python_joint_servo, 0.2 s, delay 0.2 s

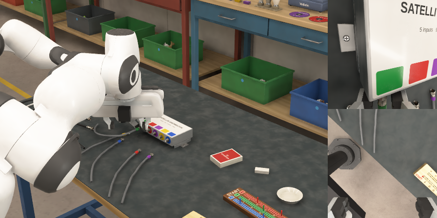R joints 127 -33 -87 108 -33 70 -188, 586 -96 269, 6 10 -99, 84 -54 -1, 80. L joints -19 42 27 96 12 27 3, 796 283 38, 30 -38 -87, 18 -88 44, 21. Camera 49 -1336 968, 42 80 -44, 88 -48 -3
right.servo_j([2.209, -0.584, -1.518, 1.891, -0.577, 1.222, -3.287])
right.gripper.move(0.080)
left.servo_j([-0.333, 0.741, 0.463, 1.680, 0.208, 0.473, 0.056])
left.gripper.move(0.021)

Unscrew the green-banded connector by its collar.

right.servo_j([2.207, -0.584, -1.517, 1.891, -0.577, 1.223, -3.287])
left.servo_j([-0.160, 0.705, 0.283, 1.650, 0.064, 0.529, 0.217])
